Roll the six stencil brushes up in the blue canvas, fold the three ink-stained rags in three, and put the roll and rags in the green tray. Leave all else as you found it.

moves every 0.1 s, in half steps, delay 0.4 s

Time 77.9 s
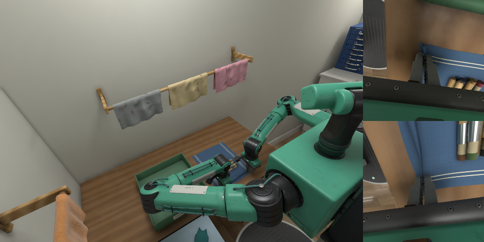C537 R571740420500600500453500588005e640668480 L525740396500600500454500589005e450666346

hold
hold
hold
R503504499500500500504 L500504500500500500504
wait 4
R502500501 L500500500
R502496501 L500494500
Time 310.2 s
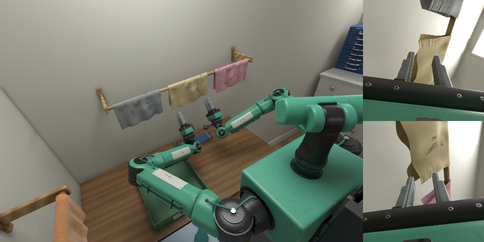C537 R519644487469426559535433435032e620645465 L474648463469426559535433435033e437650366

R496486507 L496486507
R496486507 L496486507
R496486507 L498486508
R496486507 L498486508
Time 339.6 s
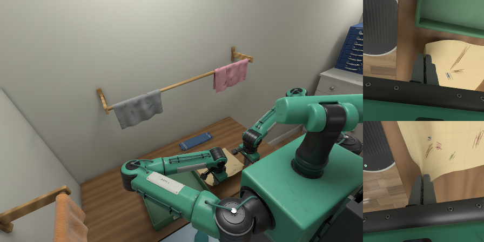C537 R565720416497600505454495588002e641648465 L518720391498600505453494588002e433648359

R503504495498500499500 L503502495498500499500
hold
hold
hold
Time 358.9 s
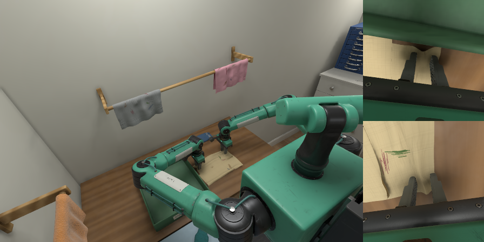C537 R542741464500600500454500589025e631657465 L495741437500600500453500588025e439657367

R501506498
hold
R501504498502500501494 L499506497501500498494
hold
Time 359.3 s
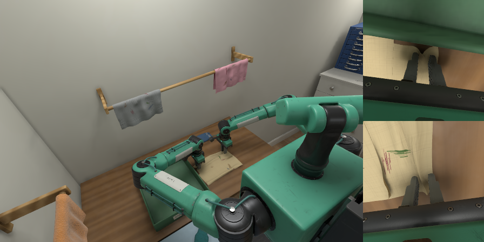C537 R542741464500600500454500589018e631657465 L495741437500600500453500589018e439657368

R501506498 L498506499502498501497
hold
R501506498500500500496 L501506498500500500497
hold
R500504500500500500497
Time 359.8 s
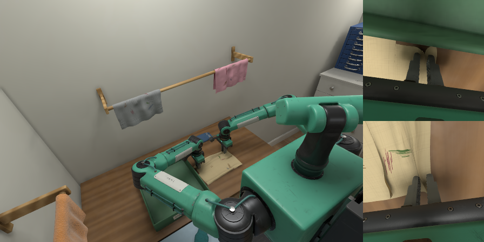C537 R542741464500600500454500589012e631657465 L495740437501600500454500589013e439657367

hold
L499506497500500500497
R501506498
R501506498500500500497
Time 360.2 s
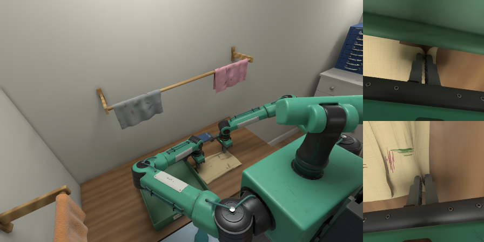C537 R542741464500600500454500589002e631657465 L495741437500600500453500588006e439657367

hold
R501504498 L499508497500500500497
R501504498500500500504
hold
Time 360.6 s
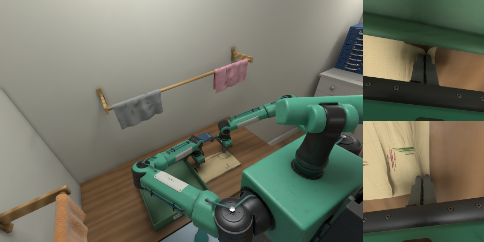C537 R542741464500600500454500589002e631657465 L495740437500600500453500588002e439657367

R500506500 L499506497500500500504
hold
hold
hold
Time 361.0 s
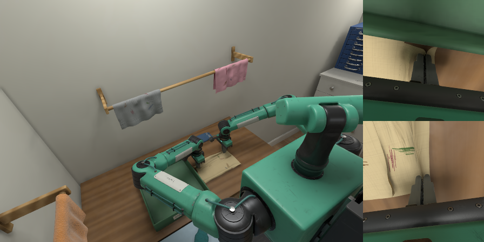C537 R542741464500600500454500589002e631657465 L495740437500600501453500588002e439657367

hold
hold
hold
R501502498502498501500 L500504496
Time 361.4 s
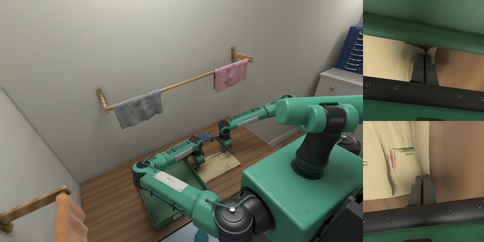C537 R542741464500600500454500589002e631657465 L495740437500600501453500588001e439657367

R502498496 L500500496502500501500
R502492496503500504500 L501492494503502504500
R503482495504500505500 L502484492504502505500
R507476492507500504500 L505478491509500505500
R505476491510498503500 L506478489512500507500
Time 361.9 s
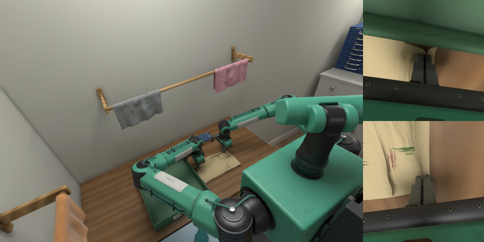C537 R542741464500600501453499588002e631657465 L495740437500600501453499588002e439657367

R506478489511498504500 L507478488514500508500
R507480488512500507500 L505480487516500509500
R507480488514500508500 L508482486518500510500
R508480486516500509500 L509484484519500511500
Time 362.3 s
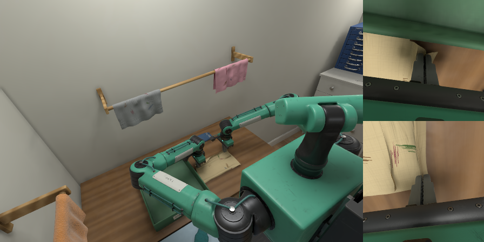C537 R543737463497600506453493588002e634654465 L495737435496600507454492588002e438655365

R509482484516500509500 L509486484519500511500
R509486484514500508500 L510490482519500511500
R510488482516500509500 L509494480519500511500
R511492481518500510500e507496499 L509496480518500510500e499502497
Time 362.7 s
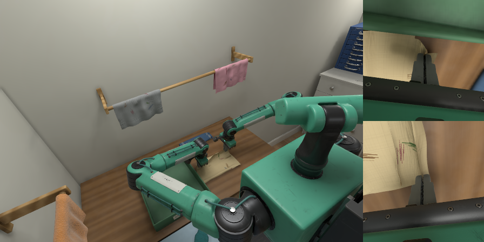C537 R544733461492599515453483587002e637652465 L497733433490598519455479587002e436653363

R511494479517500507500 L511498481518500510500e498504499
R511494479517500507500 L511502481519500511500e500512500
R511498481518500510500 L511506481519500511500e504520502
R511502481516500509500 L510506482518500510500e505522503
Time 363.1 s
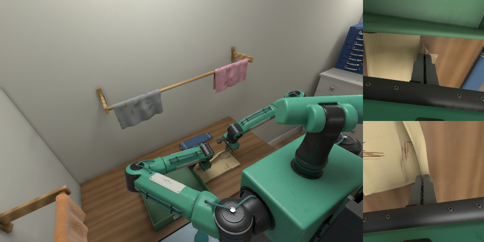C537 R546730457485595527455469584002e640652465 L498732429482593533457463582002e435653361

R511506481516500509500 L510508482518500510500e504524502
R511508481516500509500 L509508484518500510500e506520506
R511508481517500507500 L506512485516498509500
R510510482517500507500 L505512487514498508500
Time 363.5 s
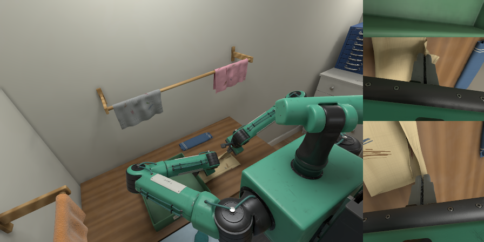C537 R548730452478589540458454578002e642653465 L501732425475585547461447575002e435657361

R509510484514500508500 L507512488512500507500
R508512486512500507500 L506510489512500507500
R507512488512502507500 L505506491509500505500
R507514488512502507500 L504504493505500503500
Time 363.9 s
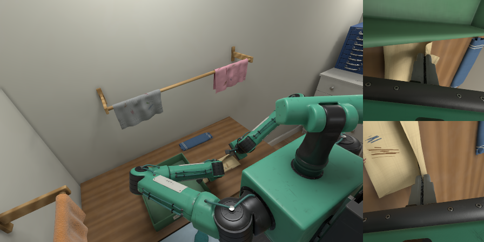C537 R550731449473583549460444573002e642656465 L502735422470577556464437568002e436660362

R506512489511500504500
R506512489510498503500
R505508491507500504500
R502504492505500503500
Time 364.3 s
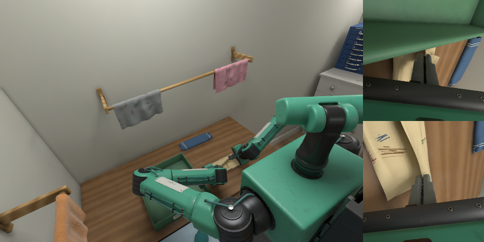C537 R552735446469575558465434566002e641663464 L503737420467571562467430563002e438665363

R500502496504500502500
R501500498
hold
hold
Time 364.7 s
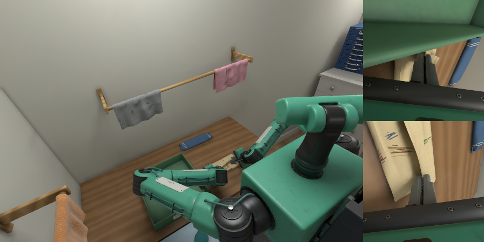C537 R553737444467571562466430563002e641666463 L503737420467571562467430563002e438665363

R500496500500500500510 L501498498500500500510
L500496500503500499511
R499494502 L499494502
R498492504500500500511 L497492501500500500510
R498490504 L498490504
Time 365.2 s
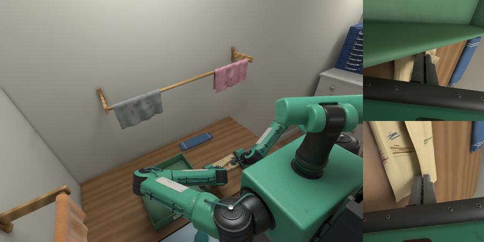C537 R553737444467571562467429562002e640667463 L503737420467571562467430563002e438665363

R498490504500500500510 L497490505500500500511
R498490504 L497490505
R498488504500502500509 L498488504500500500509
R498490504 L499490502
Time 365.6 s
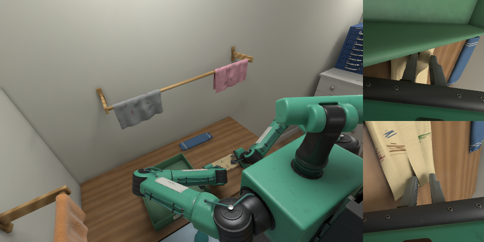C537 R552736445466571562467429562023e641666463 L503736420467571562467429563022e438665363

R498492504500500500504 L499492502503500499503
R499492502 L499492502
L499494502500500500500
R500496500
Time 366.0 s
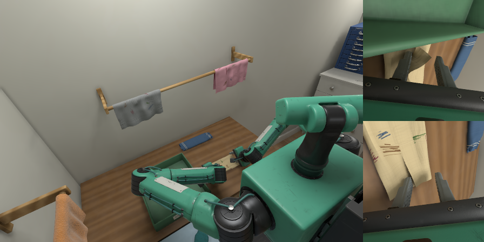C537 R552734446467571563467429563042e641664463 L502734422467571562467429563042e437663363

Re495492502
hold
hold
R502500492498500499500 L503498495498500499500
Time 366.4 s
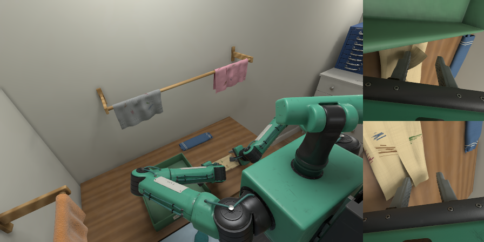C537 R551733447467571562467429563046e641664464 L502733423467570563467429562045e437663362

R504500489495500497500 L506498489496500498500e503494504
R509498484491500495500 L510498482491500495500e499490502
R511498479489500494500 L513498475488500493500
R513500475488500493500 L515500472486500492500
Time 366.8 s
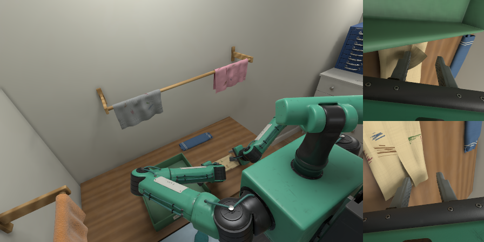C537 R551733447467571562467429563046e640663464 L502733423467571563467429562045e437663362

R514500474484500491500 L516500470484500491500
R514498471482500490500 L516500470481500492500
R514498471481500489500 L515500469481500492500
R514500474481500489500 L515498469481500489500
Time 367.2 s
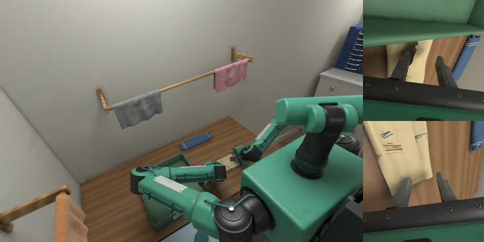C537 R553733444469575558465434567046e641662464 L504732419469575558465434566045e437661363

R513500475482500490500 L513498473481500489500
R511498481486500492500 L511498479486500492500
R505498487489500496500 L508498486491500495500
Le501490503
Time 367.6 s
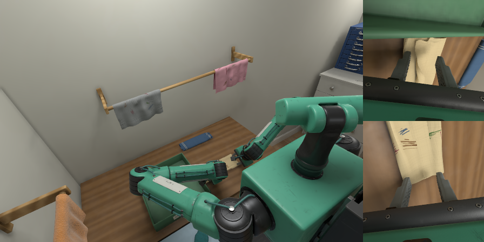C537 R556733437476586546460448576046e642660464 L508733412475585546460448575045e436660361

R502498496
hold
hold
R504496502 L501498503496500498497
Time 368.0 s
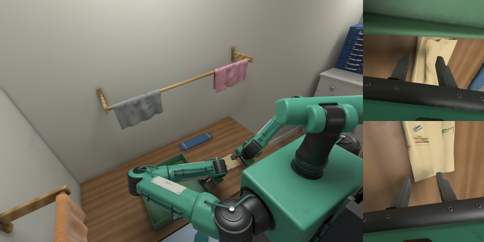C537 R558733434480591537458457580046e643659464 L510733408480590538458457580045e435660361

R508492507503500499497 L501496507493500496500
R514488512504500500500e518484501 L500494516489500494493
R520484518505500503500e529480497 L499492522486500492500
R521482520505500503500 L499492527484502491493
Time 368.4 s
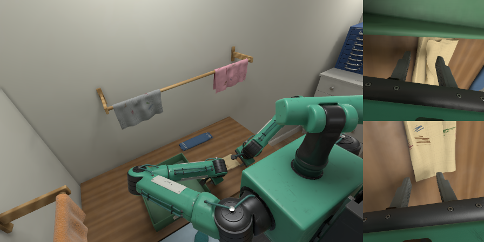C537 R558733434480591537458458580046e644659464 L510733408480591537457458580045e435658361

R522480519505500503500 L499492527484502491500
R523480521507500504500 L499492527484500491493
R523480521507500504497 L500496525484500491500
R523480520505500503500 L504502523486500492493
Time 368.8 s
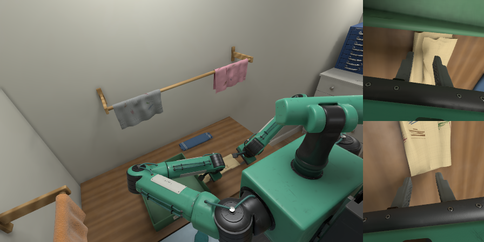C537 R561731437479590539458456579043e647656464 L509732412484594530456466583035e435656362

R524480522508500502500 L505506521488500493500
R525482525510500503500 L506510519488500493494
R525482525509500505500 L506510519489500494500
R525482525509500505500 L508508515491500495497
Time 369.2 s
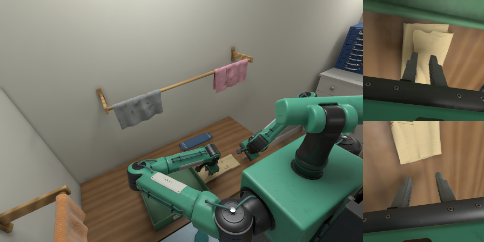C537 R566726442477587543459451577041e656653462 L509731418491598518455480587021e436654364

R528482524509502505497 L508508511491500495500
R525480525509502505500 L507512508493500496500
R525480525509500505500e541486479 L509512505495500497500
R525480525509500505500 L511512504495500497500
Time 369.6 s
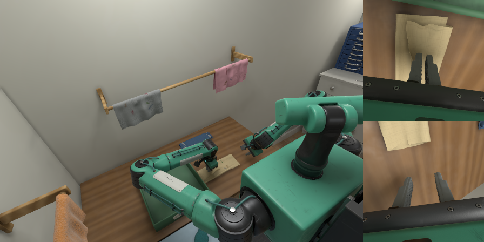C537 R571723447475584548460445574040e666651459 L510733423496600508454491588007e439656367

R525480525509500505500 L512510502496500498500
R525482525510500503500 L515508501498500499500
R526480523510500503500 L517504502
R525480525509500505500 L519500503
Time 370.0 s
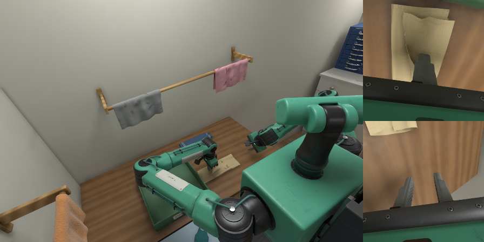C537 R578718454472579555463438570037e679648453 L513736426499600502454498589000e442658370

R525480525509500505497 L519498503
R525480525509500505500 L521500503
R526480523509500505500 L521500503
R525480525511500506500 L520498504
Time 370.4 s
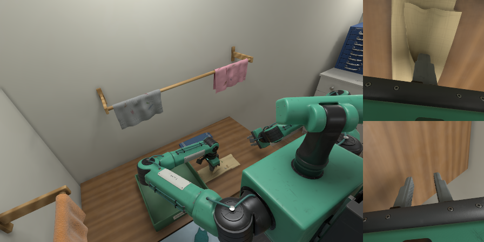C537 R583715459470575559465434566037e686648448 L516738427500600500454500589000e444659373

R525480525511500506500 L522498505
R525480525509500505500 L524500506
R526480523509500505500 L524500506e519498519
R526480523509500505500 L526498507
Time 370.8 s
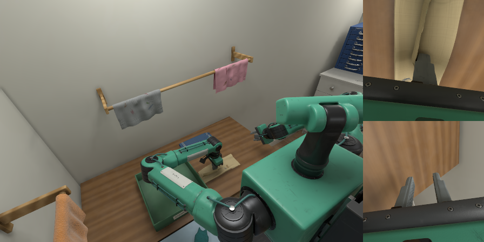C537 R589710466466569564468427561034e698647439 L521738428500600500454500589000e448660377

R523478524509500505497 L525498509
R522478523511500504497 L523498508
R520478522511500504500 L524498506
R516476520511500506500 L526498507
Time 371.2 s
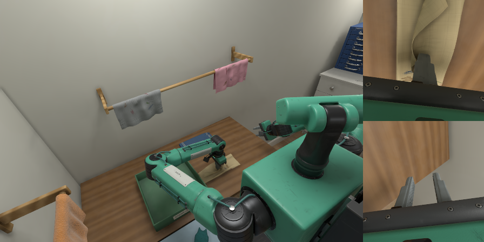C537 R595707472464563569471422556034e706647431 L526738430500600500454500589000e452660381

R514474521512500507500 L525498509
R509472521514500508500 L526498510
R506472519514500508500 L526498510
R508472518514502508500 L526498510
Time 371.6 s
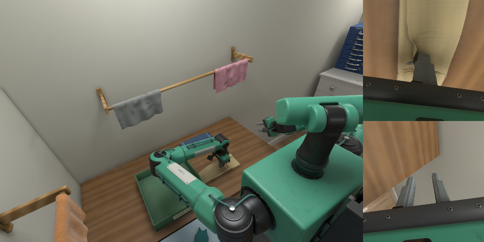C537 R600703477462557573473418550031e710647426 L531738432500600500454500589000e455661383

R507472517514500508500 L526498510
R507472517514500508500 L528498511
R508474515512500507500 L527498513
R505482512510500503500 L528498511
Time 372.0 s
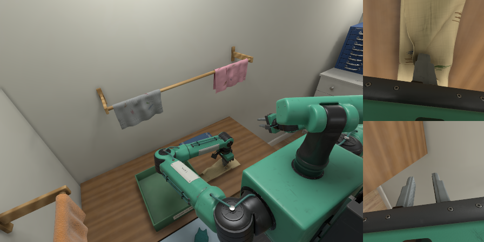C537 R602697483459547578478412542031e713647422 L537738435500600500454500589000e460662387

R501486507507500504500 L526500510e527498517
R499492502504500502500 L526500510
L526498512
L528496511498500499500
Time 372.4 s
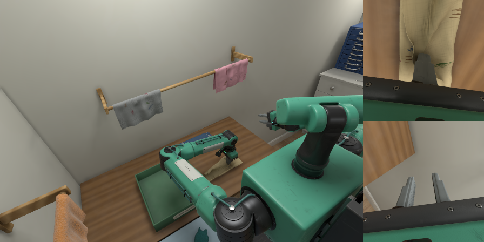C537 R604692487457537582483407533031e715647419 L544738438500600500454500589000e466663391

R499496497 L528498511
L528498511
L528496511503500499500
L526494510504500500500
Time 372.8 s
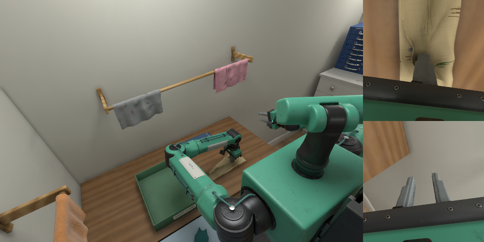C537 R604690488457534583484406530031e715647419 L550738440500600500454500589000e472663394

L526492510504500502500
L525488509505500503500
L522488505506500501500
L516490504504500500500
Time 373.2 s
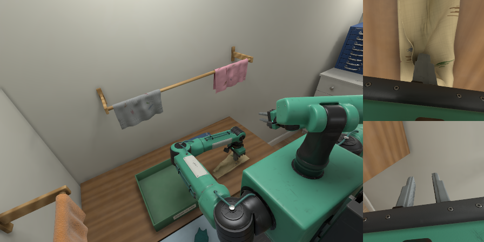C537 R604690488457534583484406530031e715647419 L557738444500600500453500589000e479664398

L510492503504500502500
L504494500
hold
hold
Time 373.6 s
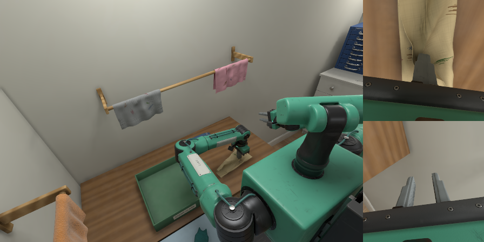C537 R604690488457534583484406530031e715647419 L562736446498600503454496588000e483663400

hold
hold
R497498496
L496498498
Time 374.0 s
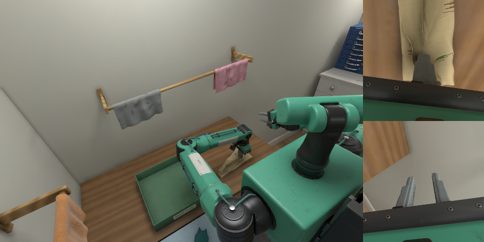C537 R604690488457534583484406530031e715647419 L563735447497600505454495588000e484662400

hold
L499498497
hold
hold
hold
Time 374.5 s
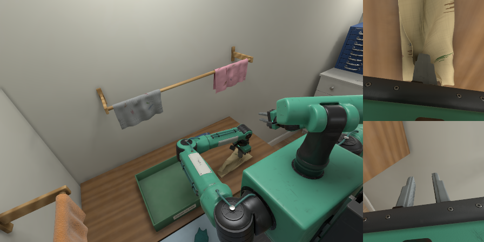C537 R604690488457534583484406530031e715647419 L563735447498600505454495588000e484662400

R494502494496498500500
R490508490489496499500
R485516482481494497500
R480524478475492496500
R476530473472488494500
R475532470469488494500
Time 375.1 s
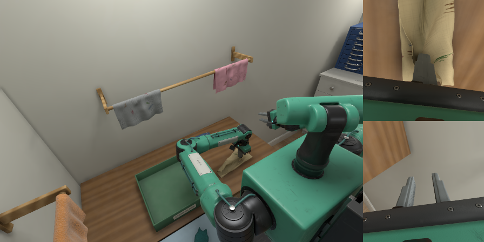C537 R604691488456535583484406531031e714647419 L563735446498600505454495588000e484662400

R475530470469488494500
R475530470469488494503
R475530470469488494500e481488526 Le502500501
R475530470469488494500
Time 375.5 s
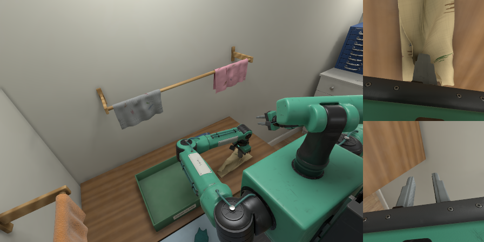C537 R600696484453551572478414546031e713647421 L563735446498600505454495588000e484662400

R475528470469490494500
R474530468469490494500
R475528470471488495500
R476528473471490495500
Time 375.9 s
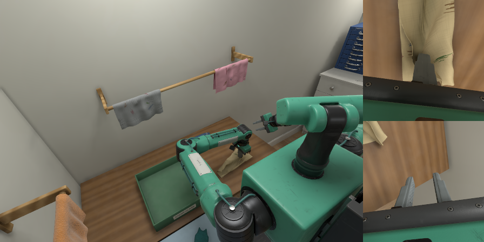C537 R594704477449570550469430565034e709645427 L563735447498600505454495588000e484662400

R474530477474494497500
R473530483479494497500
R473530487480496496500
R473532487481498497500
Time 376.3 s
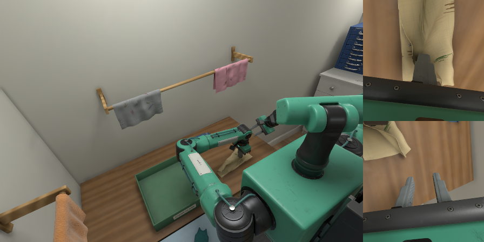C537 R588711471449581528461449576034e703644434 L563735447498600505454495588000e484662400

R473530487483498498500
R474528490485498499500
R477526492488498498500
R482522495492498498500
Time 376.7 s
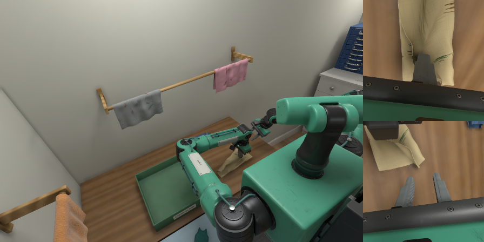C537 R582719468450586512457464583034e695644442 L563735447498600505454495588000e484662400

R486518497e478500515
R489516496
R489516499
R490518497
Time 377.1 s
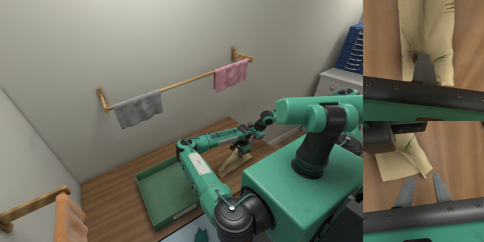C537 R577725466452587502455474585034e689645447 L563735447498600505454495588000e484662400

R489516499
R489516499
R490516497
R490514497
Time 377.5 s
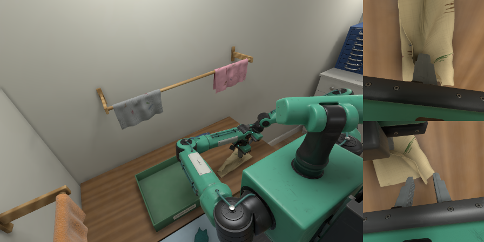C537 R574730466452587501455474585034e685646449 L563735446498600505454495588000e484662400

R492510498
R496506498
hold
R499498497
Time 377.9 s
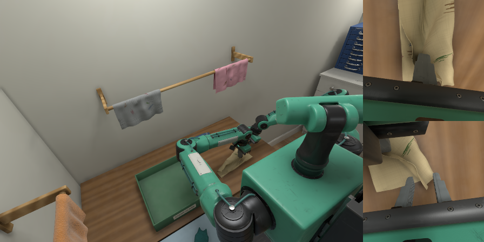C537 R573733466452588501455474585034e683647451 L563735447498600505454495588000e484662400

hold
hold
R496500498500500500496
R496502498500500500493
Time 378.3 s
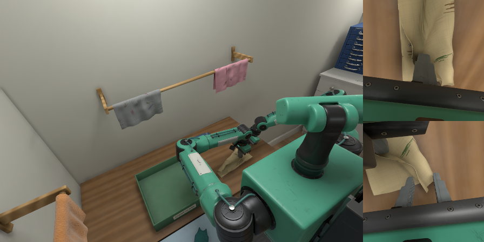C537 R572735466452587501455474585034e682648451 L563735446498600505454495588000e484662400

R496502498
R496502498500500500495
R499502497
hold
hold
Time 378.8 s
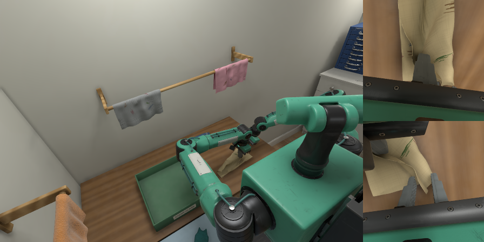C537 R571736466452587501455474585027e681648452 L563735447498600505454495588000e484662400

R499498497500500500493
hold
hold
R498498499503500499494
